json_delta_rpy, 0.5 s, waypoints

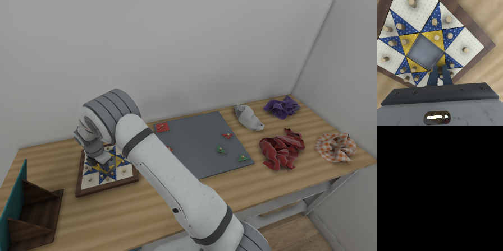R 571 359 859, 0 0 -100, -72 -69 0, 11. Base. Camera 3 126 1577, 70 -21 -68, -29 -96 0

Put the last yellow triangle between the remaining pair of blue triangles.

{"arm": {"position": {"x": 0.0, "y": -1.0, "z": -14.9}, "rotation": {"roll": 0.0, "pitch": 0.0, "yaw": -0.5}, "grip": 0.00}}
